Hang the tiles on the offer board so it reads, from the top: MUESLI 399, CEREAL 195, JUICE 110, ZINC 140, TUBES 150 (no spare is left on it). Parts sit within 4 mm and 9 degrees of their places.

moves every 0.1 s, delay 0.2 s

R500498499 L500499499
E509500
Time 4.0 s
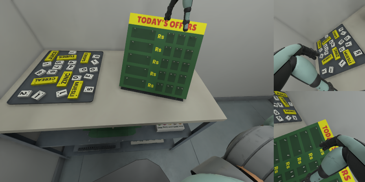C550 R535528351500600500460500592081t513490603i518589604m503590605e607505293 L430524298500600500540500409080t513510603i518411604m503410605e387505229 E476542

E531500
R500499498 L500498498 E563500
E595500
E621500
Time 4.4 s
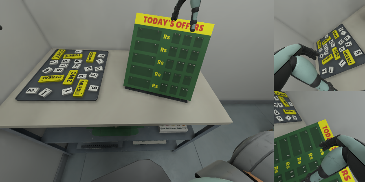C550 R544528348500600500467500594081t513490603i518589604m503590605e611504286 L435524303500600500534500406080t513510603i518411604m503410605e387505237 E481542

E637501
E640501
E631501
E609500
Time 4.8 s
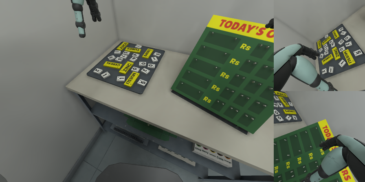C551 R597528312500600500518500598081t513490603i518589604m503590605e624505224 L480524327500600500482500402080t513510603i518411604m503410605e406505293 E511542

R499498499 E577500
hold
hold
hold
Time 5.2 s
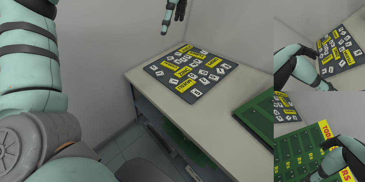C549 R623529262500600500559500581081t513490603i518589604m503590605e609505172 L525525327500600500441500419080t513510603i518411604m503410605e443506329 E537542

hold
hold
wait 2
R496501506503499500500 L495503505500498500500t500496501i500504501m500504500
R493505513507498500500e505506503 L491508510500497500500t500490501i500510501m500510500
